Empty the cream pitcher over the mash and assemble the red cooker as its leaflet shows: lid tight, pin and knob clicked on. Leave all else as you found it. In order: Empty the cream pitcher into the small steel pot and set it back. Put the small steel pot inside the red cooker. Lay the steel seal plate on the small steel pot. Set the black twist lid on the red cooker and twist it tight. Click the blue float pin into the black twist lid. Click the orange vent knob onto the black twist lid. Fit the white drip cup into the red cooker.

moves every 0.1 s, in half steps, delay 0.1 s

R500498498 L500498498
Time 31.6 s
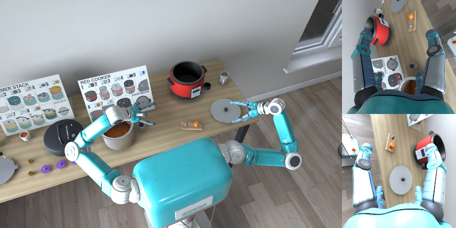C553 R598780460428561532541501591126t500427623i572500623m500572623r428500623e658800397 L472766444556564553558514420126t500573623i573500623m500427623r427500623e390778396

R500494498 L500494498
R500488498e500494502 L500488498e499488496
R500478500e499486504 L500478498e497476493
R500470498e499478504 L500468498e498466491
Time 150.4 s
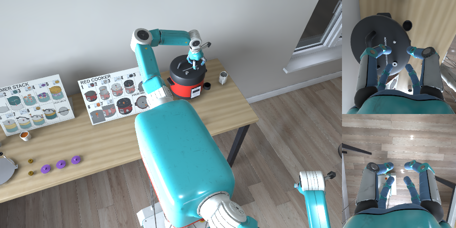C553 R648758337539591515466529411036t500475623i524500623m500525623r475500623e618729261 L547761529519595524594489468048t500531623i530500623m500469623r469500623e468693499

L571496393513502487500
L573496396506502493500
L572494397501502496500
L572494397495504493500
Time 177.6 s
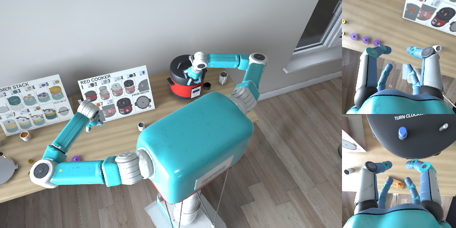C553 R537778513484594529586528458043t500472623i528500623m500528623r472500623e616727495 L406759426476591534519470593048t500531623i530500623m500469623r469500623e390725342

R521586417497514505500
R521586419486512499500
R520584420477512491500
R519582424473512486500
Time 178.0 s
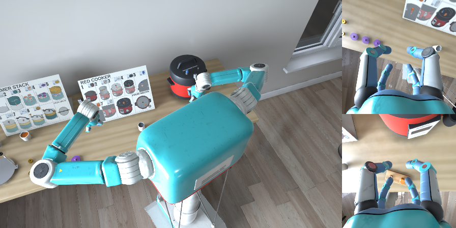C553 R542799493487596524581524447043t500472623i528500623m500528623r471500623e620741488 L406759426476591534519470593048t500531623i530500623m500469623r469500623e390725342

R518580430471512485500
R516570438472510488500
R513554450476508488500
R510536465483506492500
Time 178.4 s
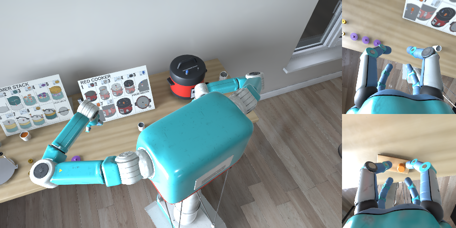C553 R546815480497600505578505438043t500472623i528500623m500528623r471500623e617751485 L406759426475591534519470593048t500531623i530500623m500469623r469500623e390725342

R507524477489504495500
R503512488
R501502496
hold
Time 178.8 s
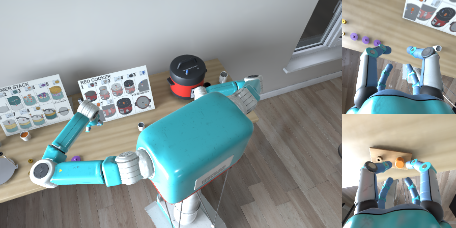C553 R547819476500600500577500436043t500472623i528500623m500528623r471500623e617754484 L406759426475591534519470593048t500531623i530500623m500469623r469500623e390725342

hold
hold
hold
R501508496500500498500
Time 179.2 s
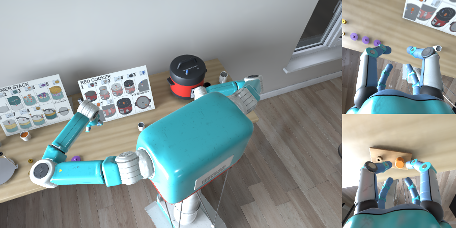C553 R547819476500600500577500436043t500472623i528500623m500528623r471500623e617753484 L406759426475591534519470593048t500531623i530500623m500469623r469500623e390725342

R501522494
R502534492
R501538494
R501540496
